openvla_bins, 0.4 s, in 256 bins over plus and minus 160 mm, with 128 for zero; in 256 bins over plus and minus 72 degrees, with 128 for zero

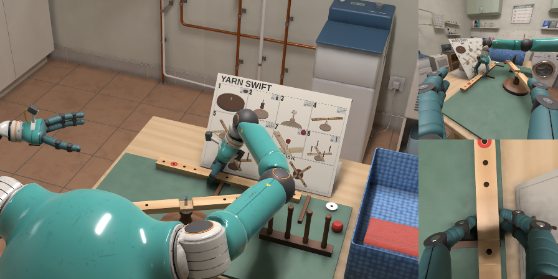R 12 106 1951, -39 68 62, 34 -53 78, 40, tips 0 -29 146, 12 27 147, -12 29 147. L -366 -18 1761, 99 2 13, 9 57 -82, 126, tips 0 75 145, 12 -74 147, -12 -74 147. Base. Camera 1225, 2 -82 -57

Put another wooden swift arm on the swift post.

128 128 128 128 128 128 64 128 131 128 128 126 128 128 130 128 128 128 128 128 128 128 255 128 128 128 128 128 128 128 128 128 128 128 128
